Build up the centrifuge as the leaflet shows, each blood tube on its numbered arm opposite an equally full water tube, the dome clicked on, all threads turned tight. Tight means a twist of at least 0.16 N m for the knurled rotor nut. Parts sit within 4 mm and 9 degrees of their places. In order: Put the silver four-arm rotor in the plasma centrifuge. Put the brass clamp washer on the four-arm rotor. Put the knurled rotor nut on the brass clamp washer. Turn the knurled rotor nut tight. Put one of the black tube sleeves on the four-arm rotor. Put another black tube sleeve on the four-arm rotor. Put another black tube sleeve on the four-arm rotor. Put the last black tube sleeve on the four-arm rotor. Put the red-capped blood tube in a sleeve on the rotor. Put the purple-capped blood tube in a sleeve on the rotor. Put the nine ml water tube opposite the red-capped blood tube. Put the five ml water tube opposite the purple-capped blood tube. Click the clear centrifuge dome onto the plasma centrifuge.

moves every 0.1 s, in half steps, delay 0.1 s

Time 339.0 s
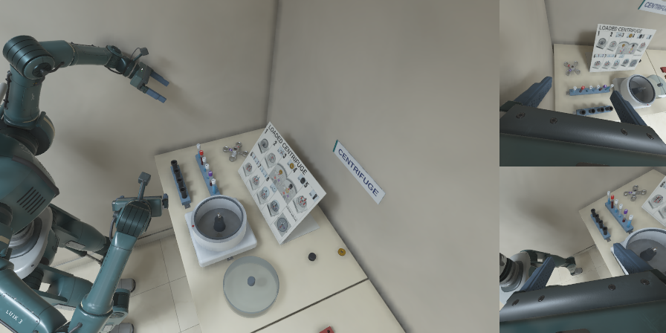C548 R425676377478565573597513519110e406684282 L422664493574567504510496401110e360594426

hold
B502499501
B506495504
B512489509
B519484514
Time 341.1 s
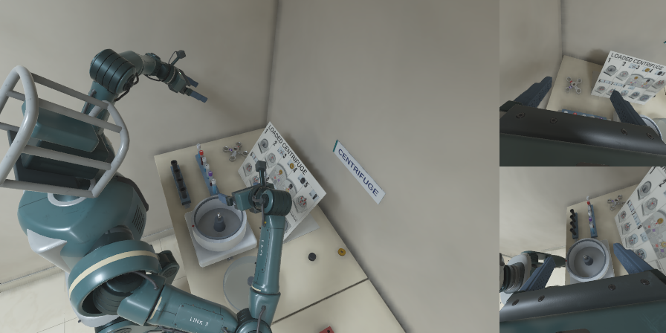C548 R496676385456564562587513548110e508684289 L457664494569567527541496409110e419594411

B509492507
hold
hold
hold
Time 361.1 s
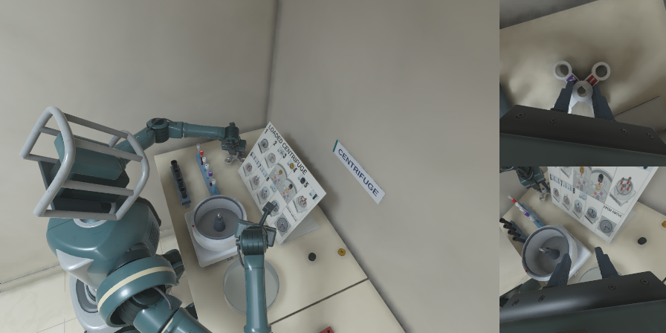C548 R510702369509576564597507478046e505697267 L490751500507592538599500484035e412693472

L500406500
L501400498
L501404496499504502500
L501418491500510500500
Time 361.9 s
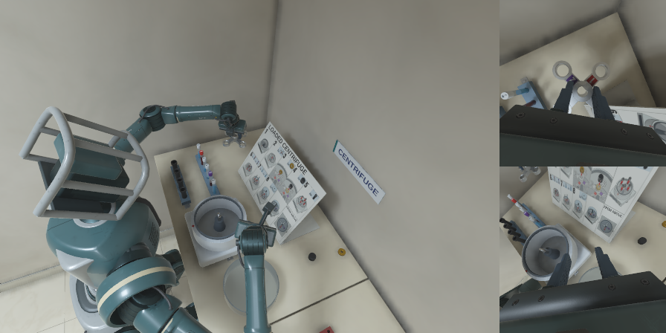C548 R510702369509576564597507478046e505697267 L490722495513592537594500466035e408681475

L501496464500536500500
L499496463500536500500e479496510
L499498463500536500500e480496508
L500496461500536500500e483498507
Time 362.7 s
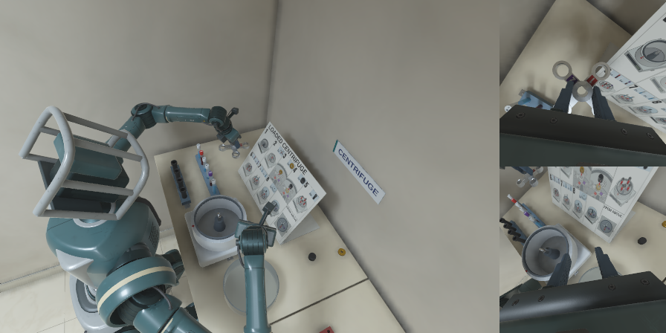C548 R510702369509576564597507478046e505697267 L490720479530592525563500423035e400680478

L497496462497536501500
L497496462500536500500
L497496462500536500500
L497496462500536500500
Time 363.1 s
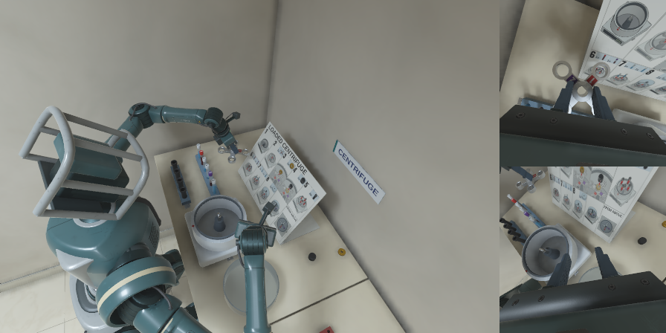C548 R510702369509576564597507478046e505697267 L489719470536592516540500408035e397681478

L497496462500536500500
L497496462500536500500
L498496460498536499500
L497496462498536499500
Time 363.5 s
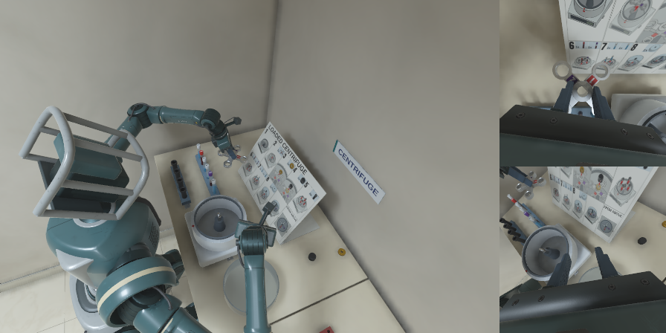C548 R510702369509576564597507478046e505697267 L489719462539592506514500401035e396682479

L496496461500536500500
L496496461500536500500
L496496461500536500500
L496496461500536500500
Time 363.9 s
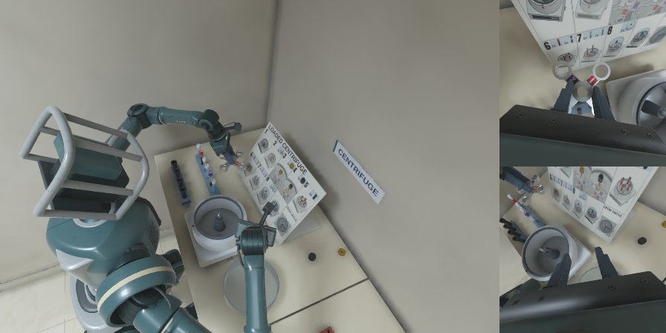C548 R510702369509576564597507478046e505697267 L488718454539592495487500401035e396682479

L496496461500536500500
L496496461500536500500
L495496462500536500500e508492498
L495494462500536500500e506494499
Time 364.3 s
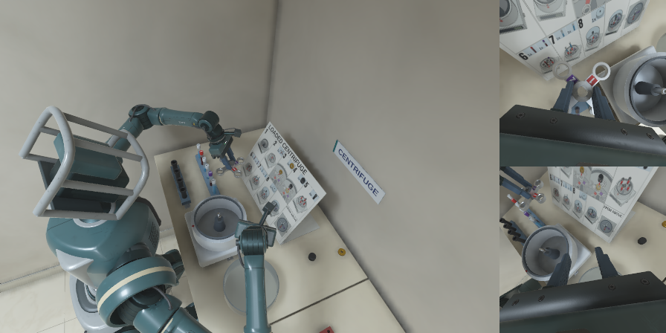C548 R510702369509576564597507478046e505697267 L487717445536592485461500408035e398682478

L495494462498536499500
L494496459497536501500
L493498461499536502500
L495496462500536500500
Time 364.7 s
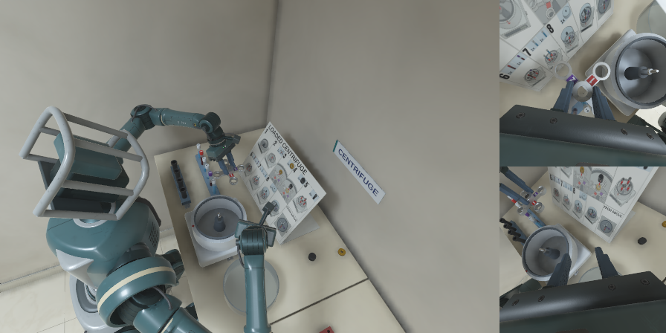C548 R510702369509576564597507478046e505697267 L486716437530592475438500422035e401682477

L495494462500536500500
L493496464500536500500
L493496464500536500500
L493496461500536500500
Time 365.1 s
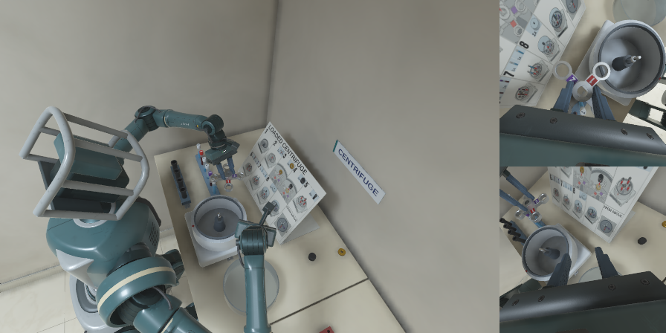C548 R510702369509576564597507478046e505697267 L485716429523592468419500441035e405683476

L493496461500536500500
L493496464500536500500
L493496464500536500500
L493496464498536499500
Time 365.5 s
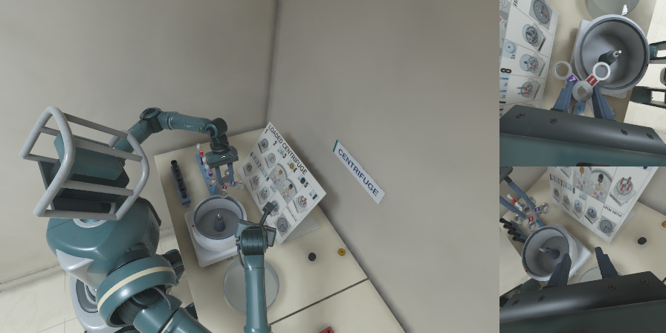C548 R510702369509576564597507478046e505697267 L483715421513592464406500465035e411683474

L493496464498536499500
L491494464500536500500
L491494464500536500500
L493496464500536500500
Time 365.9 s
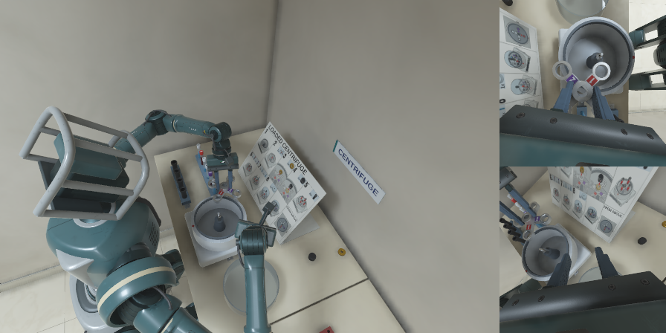C548 R510702369509576564597507478046e505697267 L481714413503592461400500492035e417684471

L493496464500536500500
L492496465500536500500
L492496465500536500500
L492496465500536500500
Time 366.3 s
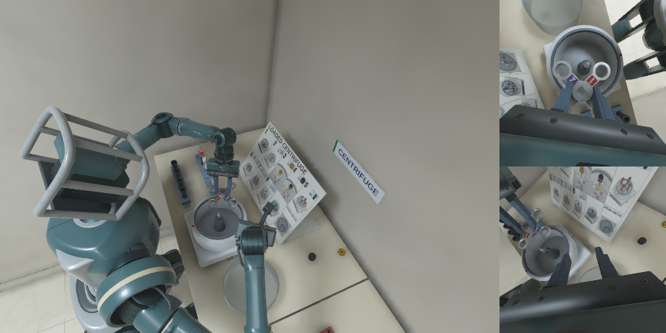C548 R510702369509576564597507478046e505697267 L480713406493592462402500519035e423684466

L492496465500536500500e529488479
L494496467500536500500e528494478
L494500469500534500500e529498476
L494504474500528500500
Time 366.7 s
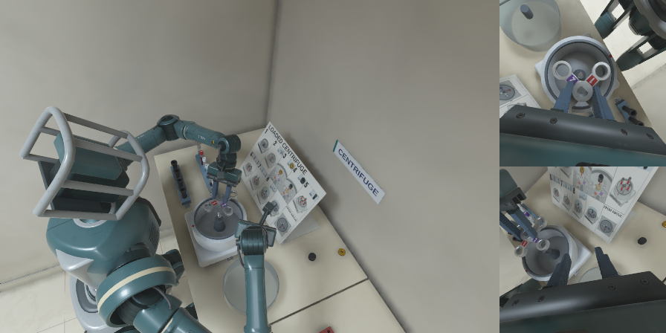C548 R510702369509576564597507478046e505697267 L478713398483592465410500544035e430682461

L496510481500520500500
L498510489500512500500
L499510494500506500500
L499506497
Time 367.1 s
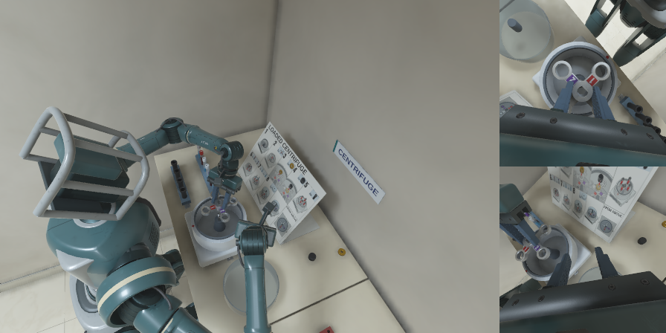C548 R510702369509576564597507478046e505697267 L478715396479592467415500553035e432683459

L500504500
hold
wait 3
L499502497
L498504496500502500500
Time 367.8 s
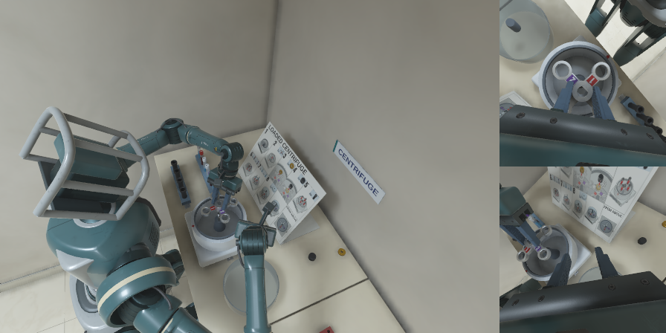C548 R510702369509576564597507478046e505697267 L478715396479592467415500553035e432684459

L497508493500504500500
L496508492
L496508492500502500500
L497508493500502500500
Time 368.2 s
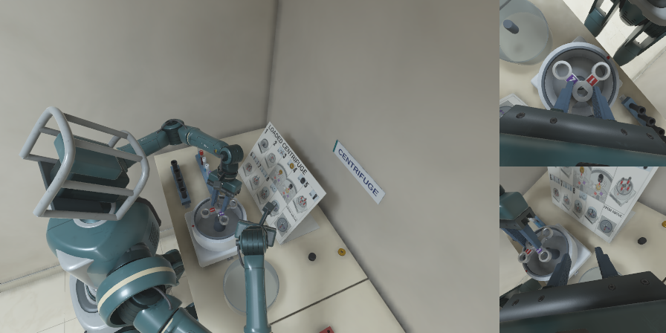C548 R510702369509576564597507478046e505697267 L477717394479592468416500555035e433685459

L497508493
L497508493500502500500
L498510496
L500512500
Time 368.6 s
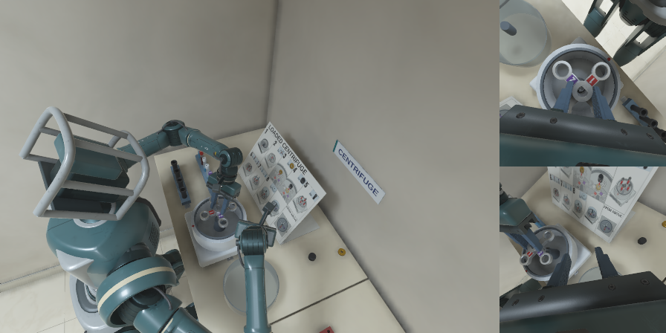C548 R510702369509576564597507478046e505697267 L477719393478592468417500556035e433686458

L500512500
L500510500
L500510500
L500510500
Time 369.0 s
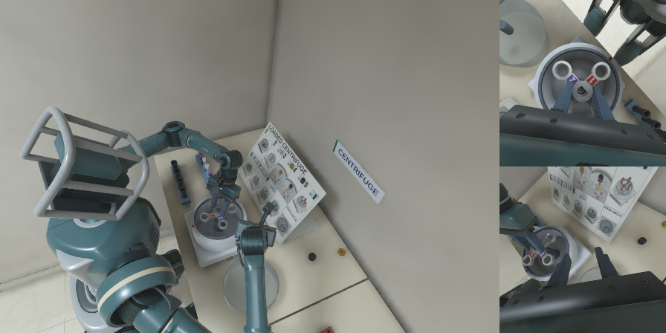C548 R510702369509576564597507478046e505697267 L477722393478592468417500556035e433687458

L500512500
L500512500
L500510500
L500510500
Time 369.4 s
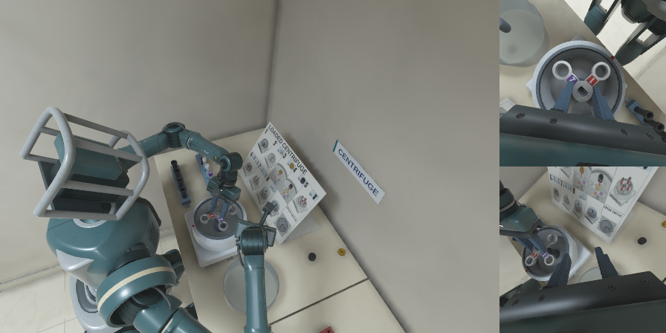C548 R510702369509576564597507478046e505697267 L477724393478592468417500556035e433688458

L500512500
L502512501
L502510501
L500510500
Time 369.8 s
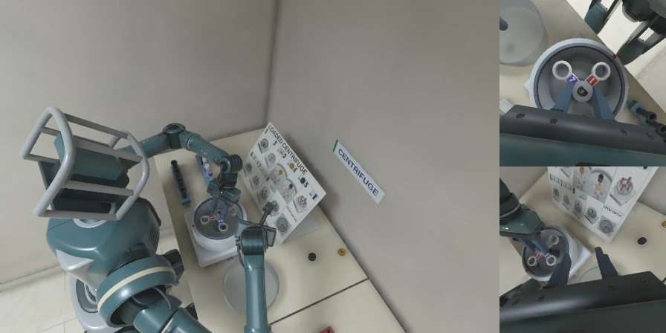C548 R510702369509576564597507478046e505697267 L477727393478592468417500556035e432690458

L500512500
L500512500
L500510500
L500510500
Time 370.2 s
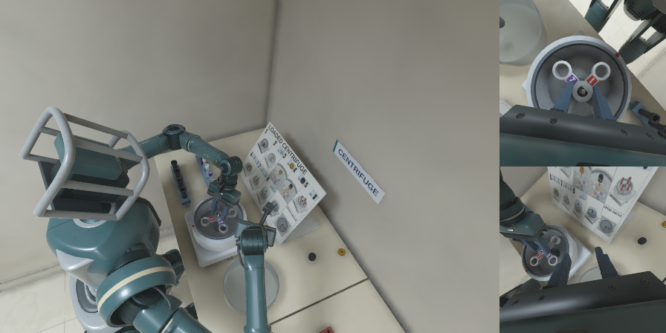C548 R510702369509576564597507478046e505697267 L477729393478592468417500556035e432691458

L502512501
L502512501
L502510501500500500500
L502500501
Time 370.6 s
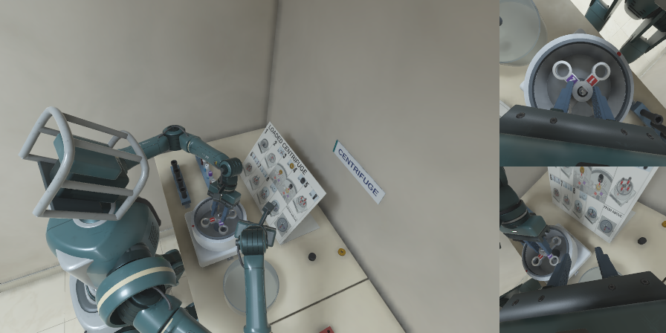C548 R510702369509576564597507478046e505697267 L477730393478592468417500556035e432691458

hold
hold
hold
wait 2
R512506501500504500500 L502500501500500500513
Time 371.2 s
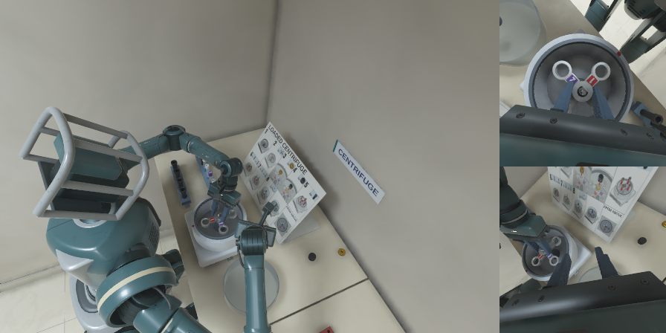C548 R510702369509576564597507478046e505697267 L477730393478592468417500556035e432691458

R525514503500508500500
R547526503498514499500 L500492500
R567534505498520499500 L498480499
R583542506498526499500 L498468503500496500500
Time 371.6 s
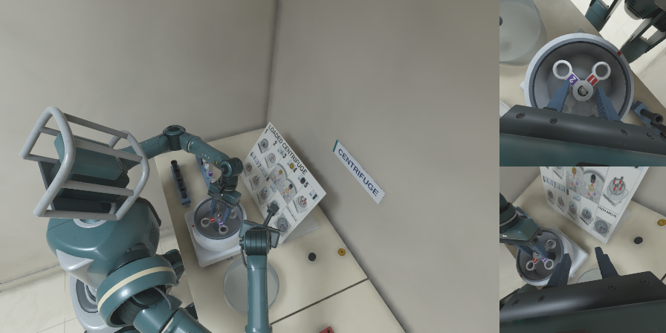C548 R518706370514576563595506471046e505699268 L477729393478592468417500556048e432691458

R595550507497528498500 L498464506500488500500
R598552507497530498500 L496464512499480502500
R598552507498530499500 L495466514499474502500
R598552507498530499500 L493472517499468502500
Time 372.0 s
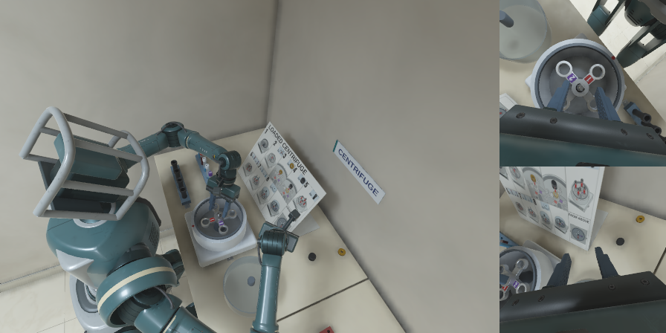C548 R537716371527577557587505452046e506703272 L476722395481592465412500547048e430687461

R599552508497532498500 L494478520497466501500
R599552505496532499500 L495482521498466499500
R599550505496530499500 L494486520500464500500
R599550505498530499500 L494488520499464502500
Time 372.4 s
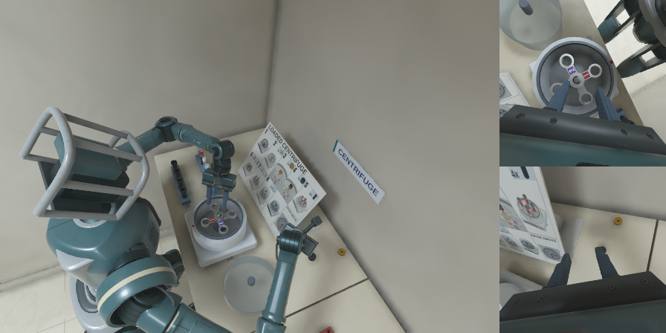C548 R559728373539579548574503433046e508707282 L475717399491591461403500524048e423686467

R598550507498532499500 L494490523497464501500
R596552505497532498500 L494492523497464501500
R596552505497530498500 L494494523497464501500
R591552505498528499500 L495492521500464500500
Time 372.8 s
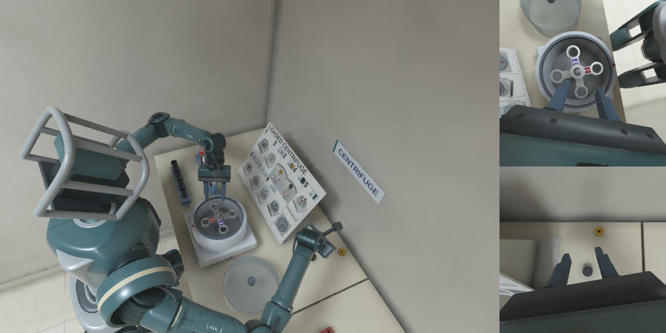C548 R579738375549579536558501418046e511710295 L473715403502591458400500496048e415685472

R581548505497526501500 L494492523500464500500
R563542504498522499500 L494492523498464499500
R544534503498516499500 L494492523497464501500
R525524503 L494492523497464501500
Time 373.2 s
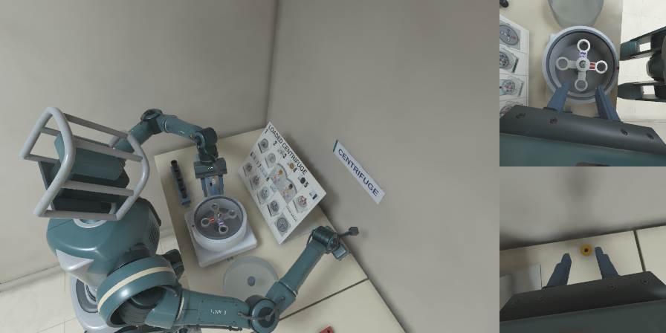C548 R595749376554580526543500410046e512709309 L472713408513590459405500470048e407684475

R512512501 L494492523498464499500
R503506499 L493492524500464500500
L493492524500464500500
L493492524498464499500
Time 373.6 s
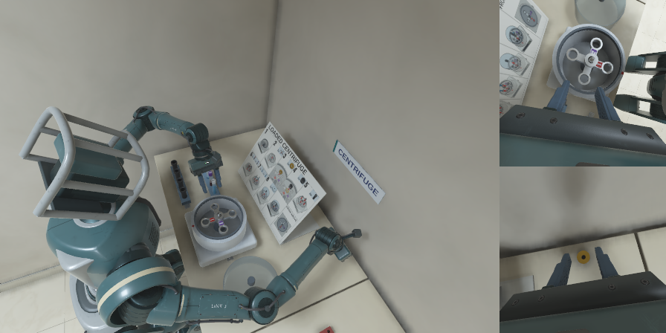C548 R597751376555580525541500409046e512709311 L471712413524590463416500445048e400683478

L495492525498464499500e467484509
L495492525498466499500
R500500500 L493492524500466500500
L493492524500464500500
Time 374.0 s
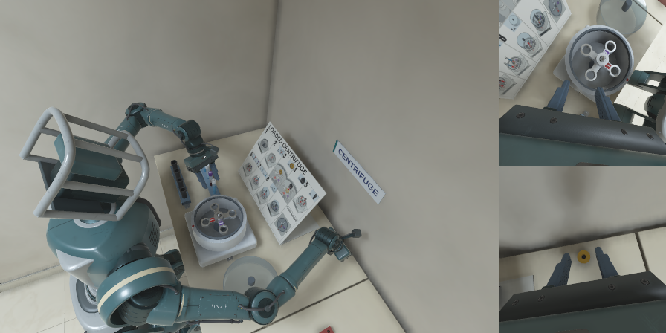C548 R597751376555580525541500409046e512709311 L470710419534589470434500425048e393680479

L493492524500464500500
L492492526499464497500
L493492527499464497500
L492492526500464500500
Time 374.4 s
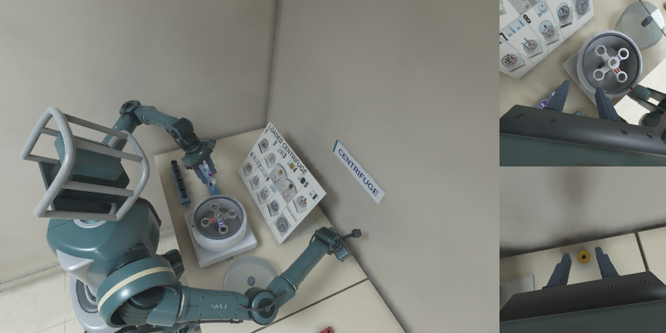C548 R597751376555580525541500409046e512709311 L468708424542589480456500410048e387679480

L492492526500464500500
L492494526501464498500
L492492526499464497500
L492492526498464499500
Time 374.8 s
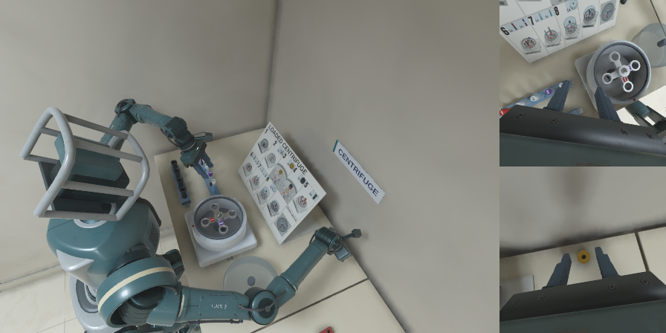C548 R597751376555580525541500409046e512709311 L466707430546588492482500402048e384678480

L491492528500464500500
L491492528501464498500
L491492528501464498500
L489492526501464498500
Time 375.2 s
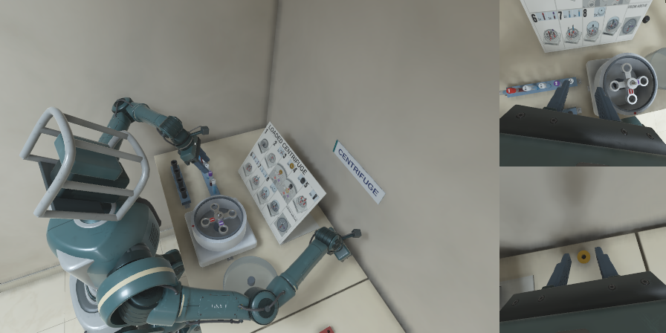C548 R597751376555580525541500409046e512709311 L464705435548587504509500400048e383676480

L490494525500464500500
L489492526500464500500
L489492526501464498500
L490494525501468498500e501488498
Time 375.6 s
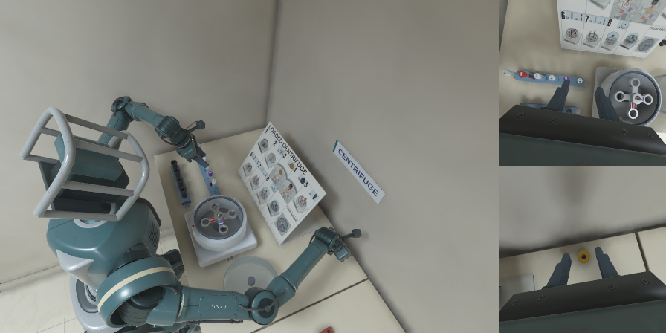C548 R597751376555580525541500409046e512709311 L462703441546587517535500406048e383675480

L491496520500472500500e504488498
L494494515500480500500e504490498
L497496508500488500500
L498500503500494500500
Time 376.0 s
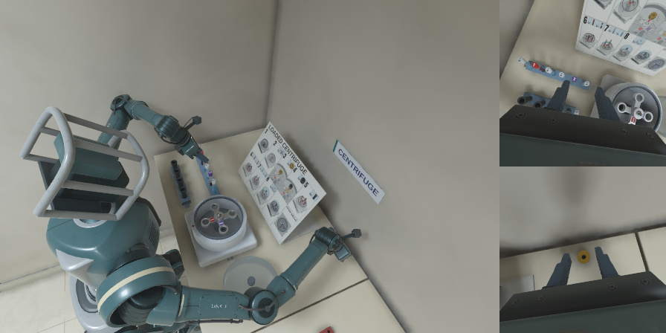C548 R597751376555580525541500409046e512709311 L460702445543587525552500414048e383673480

L499500502
hold
hold
hold
R502504501
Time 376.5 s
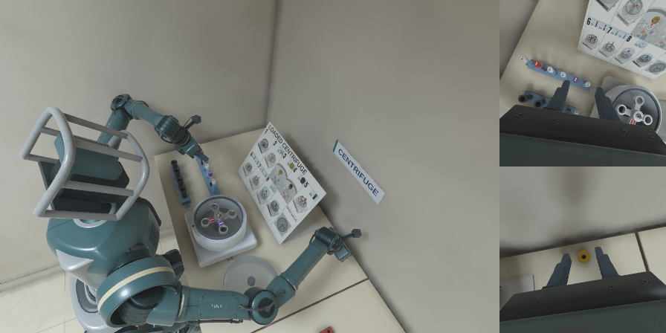C548 R597751376555580525541500409046e512709311 L460702445542587526553500415048e383673480

R502510501
R501512503
R501512503500502500500
R503512502
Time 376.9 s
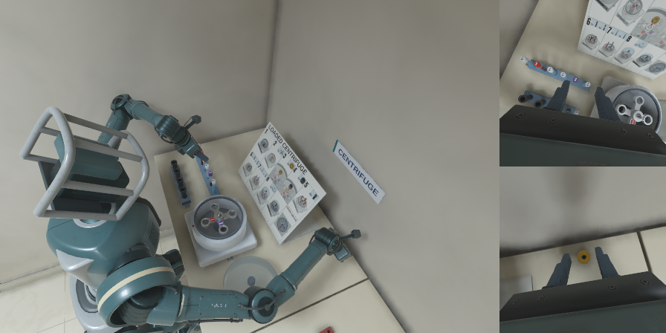C548 R598753377555580524541500409046e511710312 L460702445542587526553500415048e383673480

R502512501
R502512501
R501512503
R501510503
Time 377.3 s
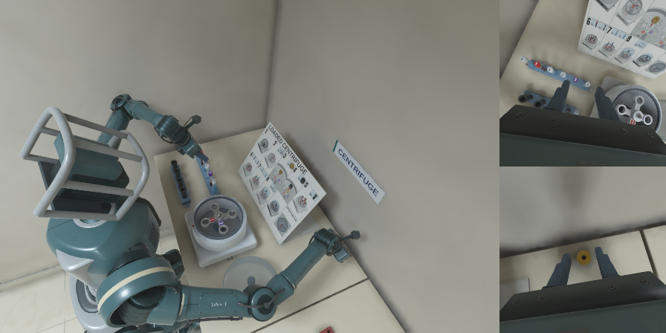C548 R598756377555580524540500408046e511710313 L460702445542587526553500415048e383673480

R500510500
R500512500
R500512500
R500512500
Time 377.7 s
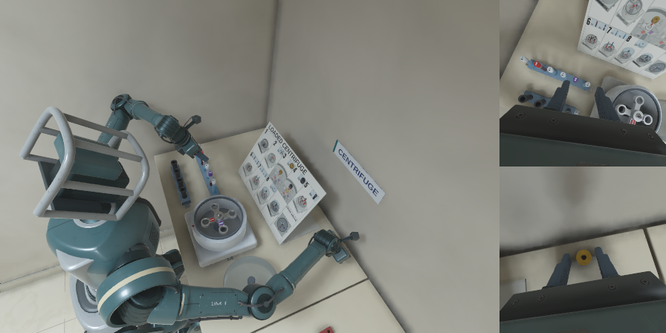C548 R598758377555580524540500408046e511711314 L460702445542587526553500415048e383673480

R500512500
R500510500
R500500500
hold
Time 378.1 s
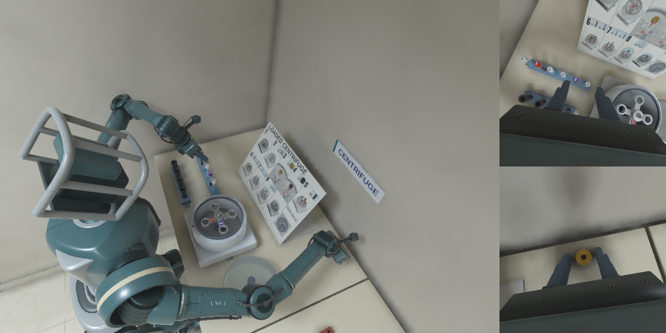C548 R598759377555580525540500409046e511711314 L460702445542587526553500415048e383673480

hold
hold
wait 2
R500500500500500500460
R500500500500500500460
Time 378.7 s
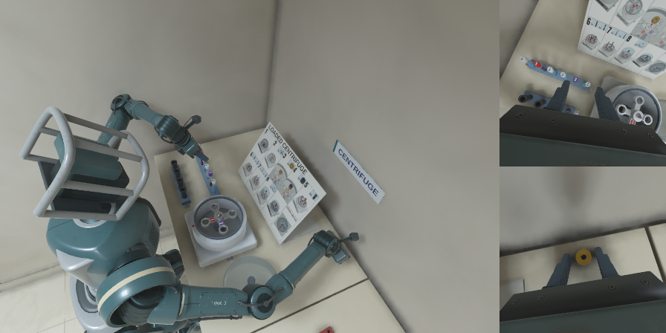C548 R598759377555580524540500408043e511711314 L460702445542587526553500415048e383673480

R500500500500500500460
R501500498500500500466
hold
hold
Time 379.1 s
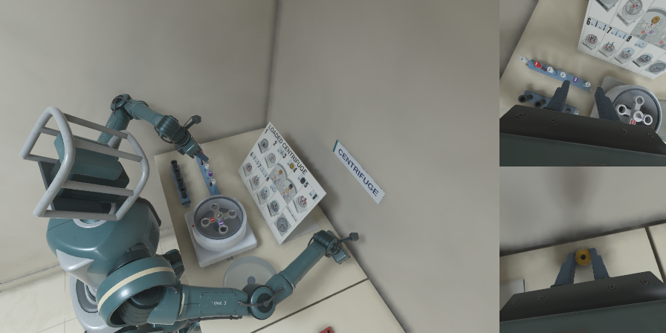C548 R598759377555580524540500409028e511711314 L460702445542587526553500415048e383673480

hold
R497490501
R494478501
R483456503500498500500
R471438507
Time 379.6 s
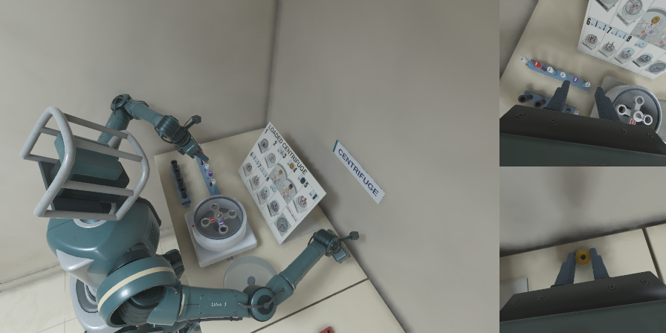C548 R596754377555580525541500409028e511710311 L460702445542587526553500415048e383673480

R455422508500498500500
R444414510
R440412510500496500500
R437412510
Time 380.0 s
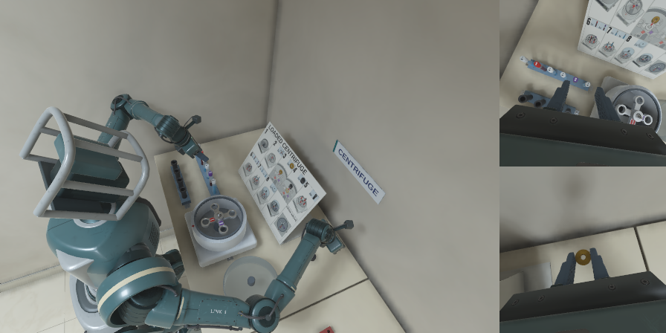C548 R585737379555580525542500409028e512708303 L460702445542587526553500415048e383673480

R436412512
R435412513502498501500
R435414513502496501500
R433418512499496502500
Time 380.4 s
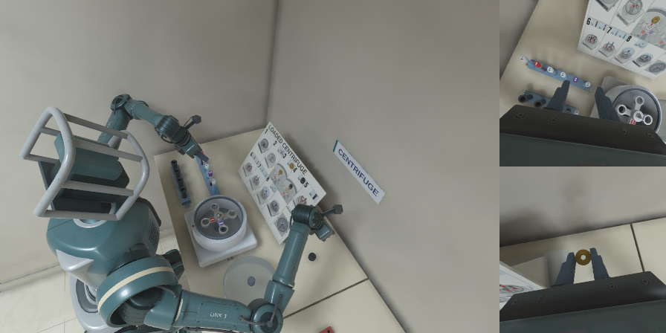C548 R571718381554579527544500410028e514703301 L460702445542587526553500415048e383673480

R428430513499496502500
R421446516
R412468515502496501500
R407484516500494500500
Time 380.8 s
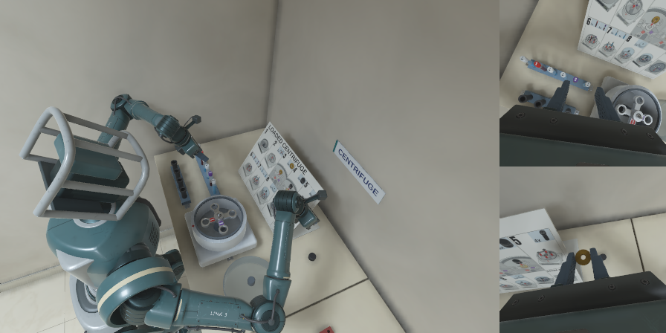C548 R554707383554580528547500411028e515700302 L460702445542587526553500415048e383673480

R404496516e500500510
R401500519499496502500e504486508
R399498520501494503500e507470507
R400500518501494503500e509456508
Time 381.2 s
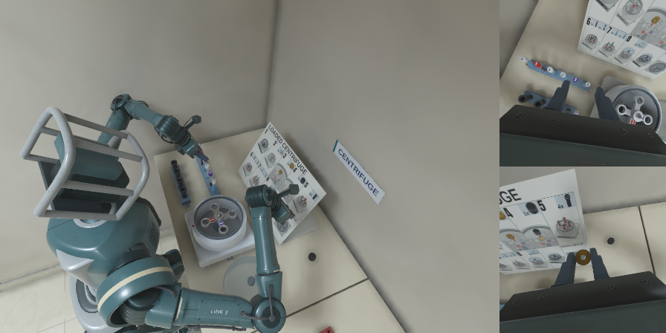C548 R533706386553580530550500413028e516697303 L460702445542587526553500415048e383673480

R400502518502494501500e509448511
R400504518e507442525
R397508519499496502500e507438532
R397514519499494502500e503438541
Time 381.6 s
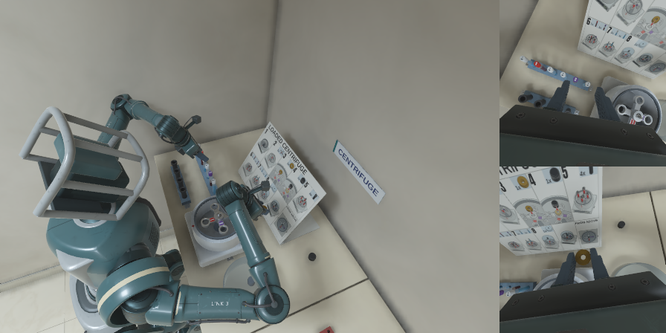C548 R512707390552579532552500415028e517685308 L460702445542587526553500415048e383673480

R395518518501494503500e496438551
R395520518501494503500e491434559
R401522517e485436567
R409522515500496500500e482458572
